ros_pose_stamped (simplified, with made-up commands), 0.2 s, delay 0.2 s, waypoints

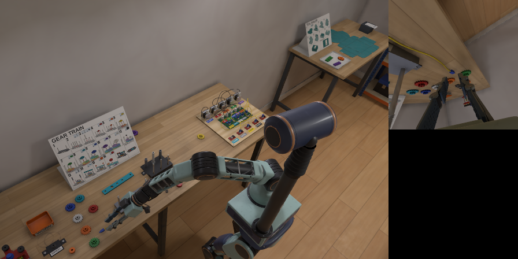R 410 592 56, 23 68 -70, -94 33 2, 32. Base. Camera -278 822 1384, 49 -51 -71, -64 -76 9
pose: {position: {x: 0.4099, y: 0.5925, z: 0.0558}, orientation: {x: -0.529, y: 0.755, z: 0.231, w: 0.311}}
gripper: {position: 0.0319}
base: {forward: 0.0000, left: 0.0000, turn_left: 0.000}

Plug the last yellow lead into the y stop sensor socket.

pose: {position: {x: 0.4230, y: 0.6174, z: 0.0280}, orientation: {x: -0.502, y: 0.774, z: 0.217, w: 0.320}}
base: {forward: -0.0001, left: 0.0000, turn_left: 0.000}
